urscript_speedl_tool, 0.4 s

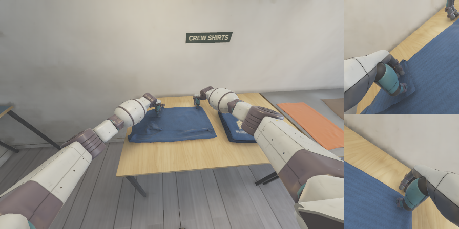R 234 720 842, -1 100 0, -8 0 100, 31, tips 22 32 153, 30 83 155, 6 83 154. L -125 713 747, 0 100 1, -10 1 -100, 30, tips 21 -33 153, 30 -83 155, 6 -83 155. Base. Head -5 45. Camera 745, 0 71 71, 100 0 0

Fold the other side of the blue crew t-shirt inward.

speedl(in_tool([0.001, 0.000, 0.003, 0.00, 0.00, 0.00]), a=5) # right
rq_move(189) # right
set_thumb([0.000, 0.000, 0.000]) # right
set_index([0.000, 0.000, 0.000]) # right
set_middle([0.000, 0.000, 0.000]) # right
speedl(in_tool([0.000, 0.000, 0.000, 0.00, 0.00, 0.00]), a=5) # left
rq_move(191) # left
set_thumb([0.000, 0.000, 0.000]) # left
set_index([0.000, 0.000, 0.000]) # left
set_middle([0.000, 0.000, 0.000]) # left
set_base([0.000, 0.000, 0.000])
set_head([0.00, 0.00])
